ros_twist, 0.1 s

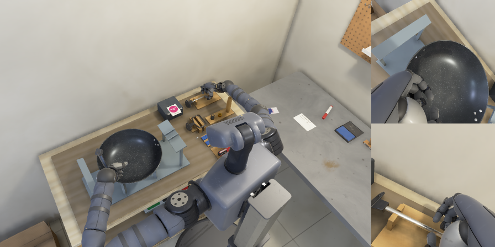R 695 -472 50, 18 24 -96, 98 -14 15, 10, tips 17 29 106, 18 65 108, 6 43 75, -10 40 66, -21 39 59. L 452 243 282, 16 -87 -48, -56 -47 68, 5, tips 18 -33 106, 18 -62 108, 7 -44 74, -10 -40 66, -21 -39 59. Base. Camera -257 507 1478, 47 -41 -78, -64 -77 2

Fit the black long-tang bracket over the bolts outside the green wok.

right_twist: {linear: {x: 0.010, y: 0.005, z: -0.021}, angular: {x: 0.00, y: 0.00, z: 0.00}}
right_gripper: {position: 0.010}
right_thumb: {thumb_x: 0.000, thumb_y: 0.000, thumb_z: 0.000}
right_index: {index_x: 0.000, index_y: 0.000, index_z: 0.000}
right_middle: {middle_x: 0.000, middle_y: 0.000, middle_z: 0.000}
right_ring: {ring_x: 0.000, ring_y: 0.000, ring_z: 0.000}
right_little: {little_x: 0.000, little_y: 0.000, little_z: 0.000}
left_twist: {linear: {x: 0.000, y: 0.000, z: 0.000}, angular: {x: 0.00, y: 0.00, z: 0.00}}
left_gripper: {position: 0.005}
left_thumb: {thumb_x: 0.000, thumb_y: 0.000, thumb_z: 0.000}
left_index: {index_x: 0.000, index_y: 0.000, index_z: 0.000}
left_middle: {middle_x: 0.000, middle_y: 0.000, middle_z: 0.000}
left_ring: {ring_x: 0.000, ring_y: 0.000, ring_z: 0.000}
left_little: {little_x: 0.000, little_y: 0.000, little_z: 0.000}
cmd_vel: {linear: {x: 0.000, y: 0.000}, angular: {z: 0.00}}
